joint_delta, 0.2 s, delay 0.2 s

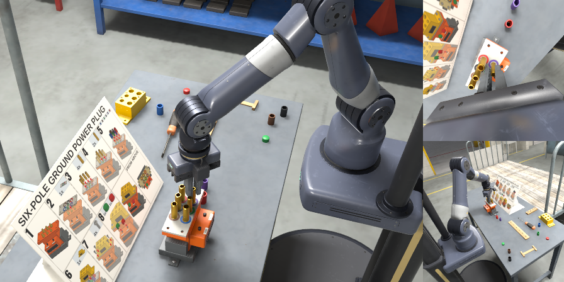R joints -41 37 85 0 58 86, 412 306 978, 0 0 -100, -71 -71 0, 11. Torso joints 541. Base. Camera 187 1100 1893, 17 -72 -68, -96 -27 4

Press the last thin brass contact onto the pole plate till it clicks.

R499498499500503501515 B500500500
